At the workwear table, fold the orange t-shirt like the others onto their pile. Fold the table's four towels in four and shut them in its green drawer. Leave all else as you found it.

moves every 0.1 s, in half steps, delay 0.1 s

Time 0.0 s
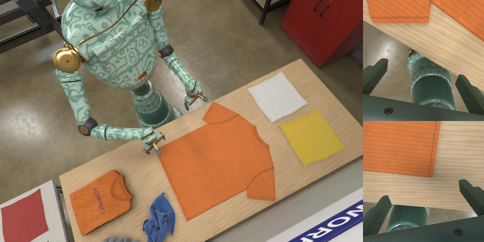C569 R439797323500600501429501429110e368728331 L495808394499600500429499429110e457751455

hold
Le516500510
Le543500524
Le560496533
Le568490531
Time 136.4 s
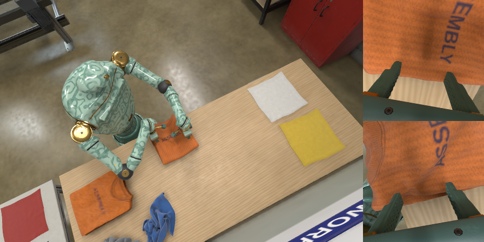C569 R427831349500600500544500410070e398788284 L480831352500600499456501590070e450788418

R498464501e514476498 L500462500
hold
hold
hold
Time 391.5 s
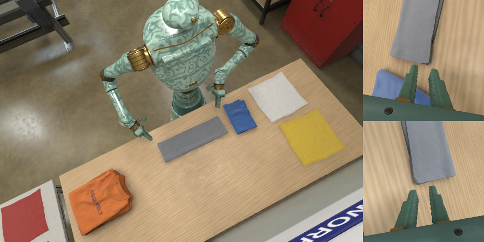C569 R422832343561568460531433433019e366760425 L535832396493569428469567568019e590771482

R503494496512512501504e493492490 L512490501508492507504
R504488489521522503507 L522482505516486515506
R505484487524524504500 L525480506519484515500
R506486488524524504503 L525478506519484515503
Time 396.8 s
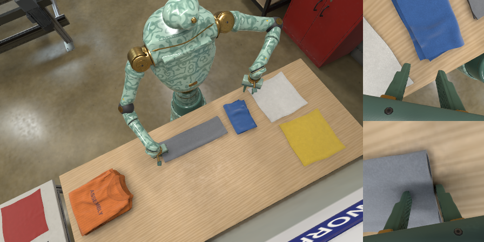C569 R442848322515599507411517457035e395774376 L582799406497600492405500533042e613737477

R506500504502500495492
R506500504502500495500
R506500504504500494496
R506500504504500494500
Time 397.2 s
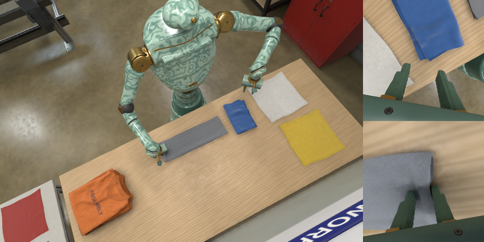C569 R443848323519598509412522458023e395774376 L582799406497600492405500533042e613737477

R505498502502500495493
R505498502502500495500
R506500504504500494494
R506500504504500494500
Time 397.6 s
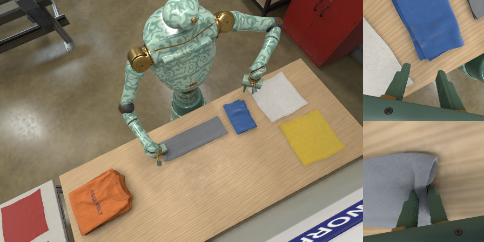C569 R444848323524596511413526458012e396774376 L582799406497600492405500533042e613737477

R504500503504500494500
R504500503
hold
hold
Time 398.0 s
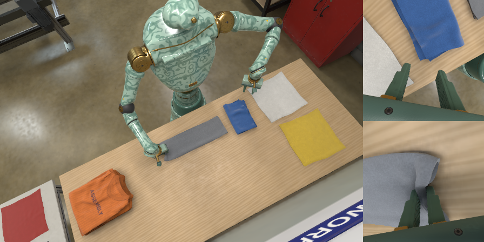C569 R445848324526596513414529459012e396774376 L582799406497600492405500533042e613737477

hold
R500500500500500500497
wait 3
R500500500500500500496
R500500500500500500504
R500500500500500500490
R500500500498500501495
hold
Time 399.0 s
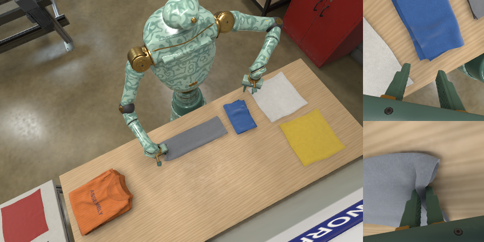C569 R445848324527596513414530459008e396774376 L582799406497600492405500533042e613737477

R498500501500500500500
hold
hold
R500502500
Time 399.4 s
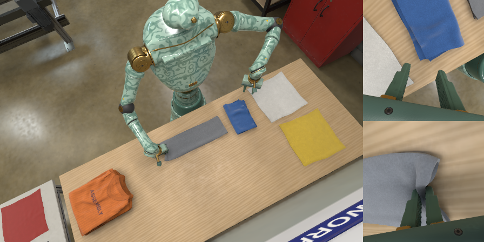C569 R445848324527596513414530459009e396774376 L582799406497600492405500533042e613737477

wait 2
R504484503
R506466504499500498500
R509460505501500497500
R510460506
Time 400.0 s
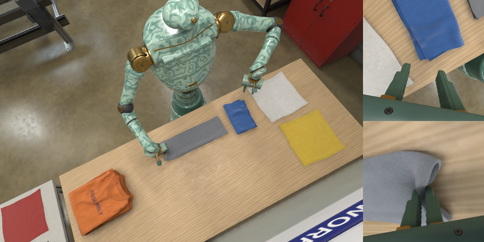C569 R446843324527595512414530459008e393772376 L582799406497600492405500533042e613737477

R515458508499500503500
R520454508497500508500
R522452509496500511500
R523454511494500512500
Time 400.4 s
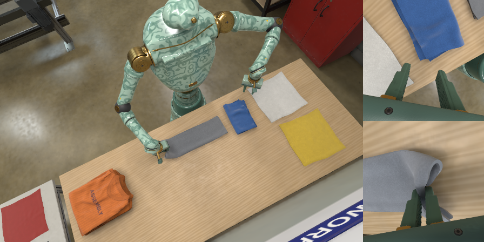C569 R450834326524597511413526458008e391770374 L582799406497600492405500533042e613737477

R523454511494500512500e504492489
R525454510494500512500
R531456514493500517500
R535458517491500522500
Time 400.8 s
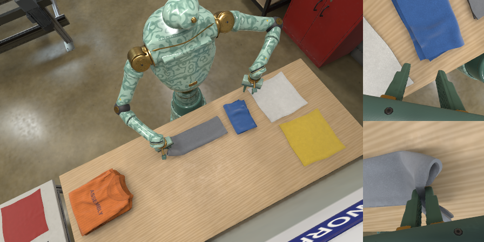C569 R455824328514599506411516457008e393768371 L582799406497600492405500533042e613737477

R537458518490500525500
R537458518490500525500
R540456518488500526500
R537460518489500523500
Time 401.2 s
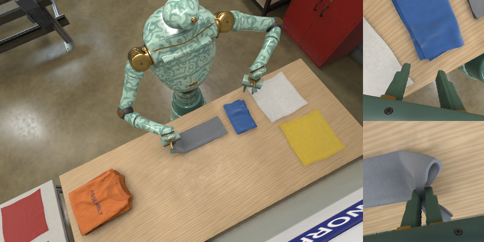C569 R463815332496600498410496457008e401766363 L582799406497600492405500533042e613737477

R522474509494500514500
hold
hold
hold
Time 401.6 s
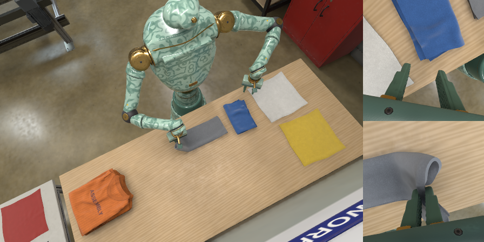C569 R467811334488599494411486457008e405764360 L582799406497600492405500533042e613737477

hold
B500504500
B500512500
B500521501
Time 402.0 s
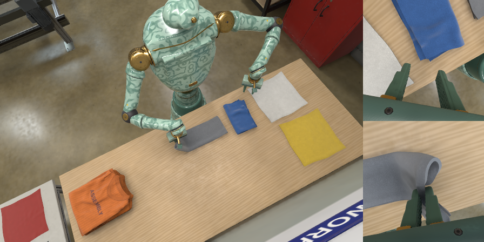C569 R468811334488599494411487457008e407764361 L583799406497600492405500533042e615737478

B500529501
B500537501
B500543501
B500547502
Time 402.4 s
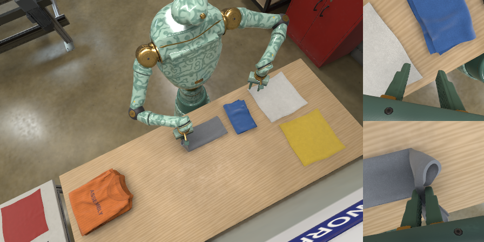C569 R481811340488599494411487457008e422764367 L595799412497600492405500532042e628737485

B500549502
R501498502 B500549501
B500547501
B500542502
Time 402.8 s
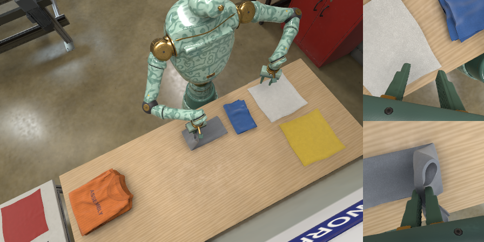C569 R500810349488599494411486457008e441764376 L615799422497600491405500532042e647737494

B500536502
B500529501
B500520500
B500510500
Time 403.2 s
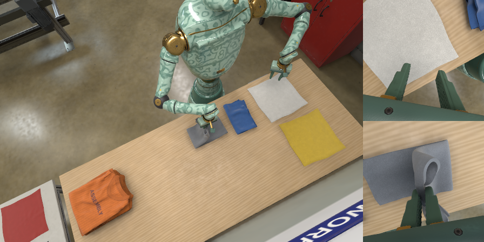C569 R514810356488599494411486456008e452764381 L628799429497600491405500532042e658737500

hold
hold
hold
hold
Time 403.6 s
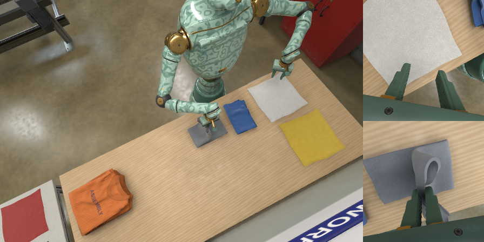C569 R515811356488599494411487456008e453764381 L629799429497600492405500532042e659737501

hold
hold
hold
R510506506494500510500
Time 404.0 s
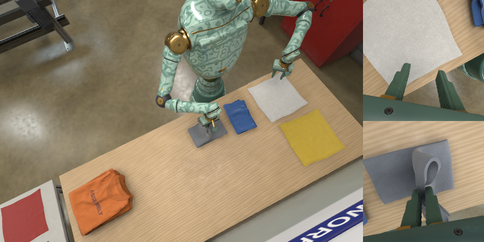C569 R515811356488599494411487456008e453764381 L629799429497600492405500532042e659737501

R520512513487500520500
R525514515483498524500
R527514514483498524500
R525514515483500524500e557484475
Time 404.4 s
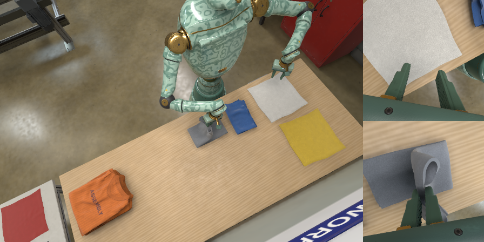C569 R519813359475596485414470458008e463765378 L629799429497600492405500532042e659737501

R525514515484500523500e559474471
R527520514486498522500e562478477
R527526514489498519500e565486487
R527528514491500518500e568490494
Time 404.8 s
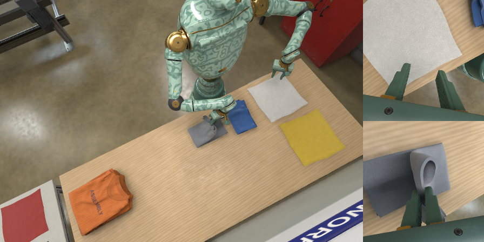C569 R525818362459587474421452462008e477761374 L629799429497600492405500532042e659737501

R528528513492500520500e572490498
R528528513492500520500e575492504
R527528514491500518500e571492510
R522530509493500512500e558498514
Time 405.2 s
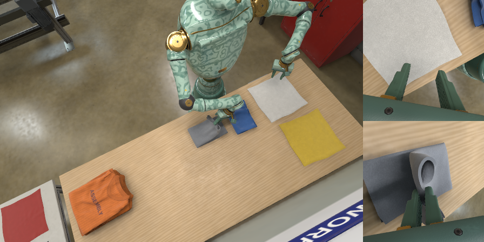C569 R531824364446578469429438466008e493759375 L629799429497600492405500532042e659737501

R515532508495500509500e541510520
R512532507496500506500
R512532506498500505500
R513534505496498506500
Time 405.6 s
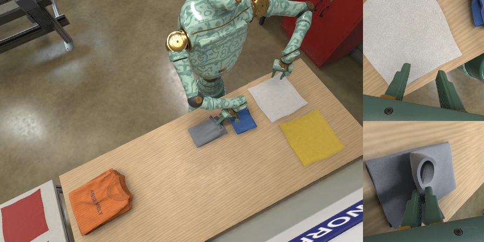C569 R534831366441573466434432468007e501762380 L629799429497600492405500532042e659737501

R512530506496498506500
R507518505
hold
hold
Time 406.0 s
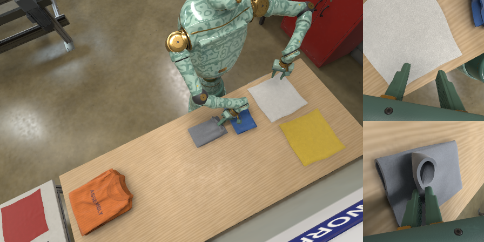C569 R536837367438570465437429469007e505765384 L629799430497600491405500532042e659737501

hold
hold
R505504502
R512510506499500503500
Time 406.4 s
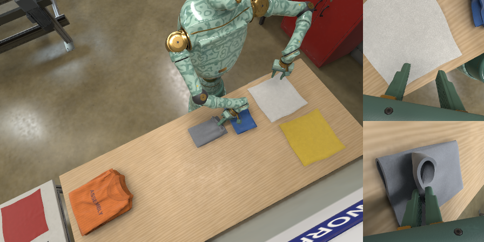C569 R536837367439571464436429469007e506765384 L629799429497600491405500532042e659737501

R514514506
R513512505
R506506504498500501500
R502502504
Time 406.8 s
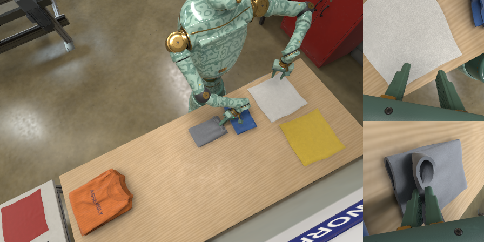C569 R539840368438570464437428469007e510766388 L629799430497600492405500532042e659737501

hold
hold
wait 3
R500498500
R500498500500500500506
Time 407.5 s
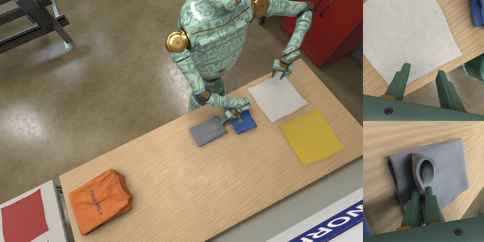C569 R539840368438570464437428470007e510766388 L629799429497600492405500532042e659737501

R500498500
hold
hold
hold
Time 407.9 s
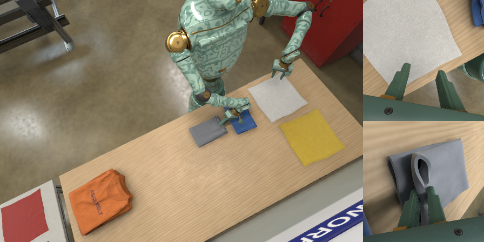C569 R539839368438570464437428470014e510766388 L629799429497600492405500532042e659737501

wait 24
R500498500
hold
hold
hold
hold
hold
hold
hold
hold
hold
hold
hold
hold
hold
hold
hold
hold
hold
hold
hold
hold
R498500501500500500506
R498498501
hold
R500498500
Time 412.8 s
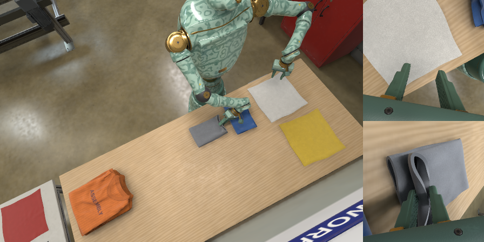C569 R539839368438570464437428470020e510766388 L629799429497600491405500532042e659737501

R509498505
R523494511
R532490516
R536488518
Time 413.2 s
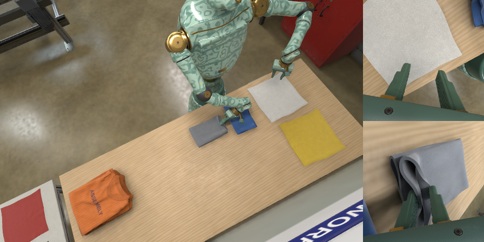C569 R542839369438570464437428470020e514765390 L629799429497600492405500532042e659737501

R529484515501500497504
R515472508504500494500
R506462504506500490503
R505460502506500488500
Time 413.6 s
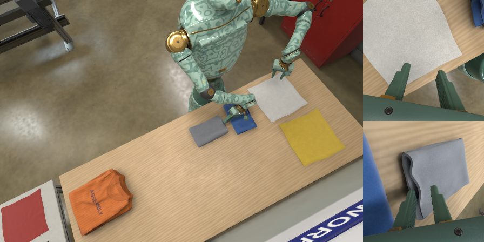C569 R547834372440572465435431469027e514763388 L629799430497600491405500532042e659737501

R506460504506500488503
R506460504504500489500
R504468503504500494500e492474475
Re500482487
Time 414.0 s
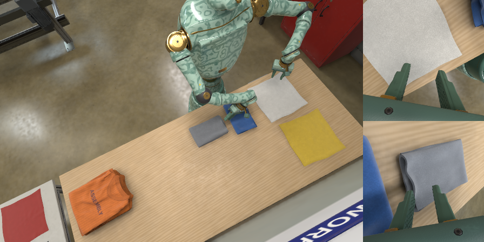C569 R549825373447578467430438466030e510758381 L629799429497600491405500532042e659737501

hold
hold
hold
B500502500
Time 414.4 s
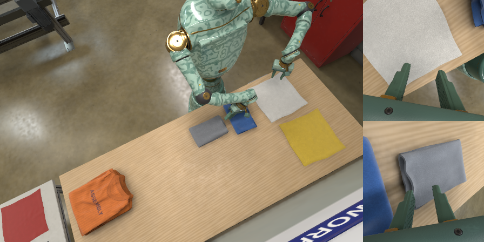C569 R549824373447578468429438465030e510758381 L629799429497600492405500532042e659737501

B500506500
B501513500
B501520501
R504498503500500500500 B501526501
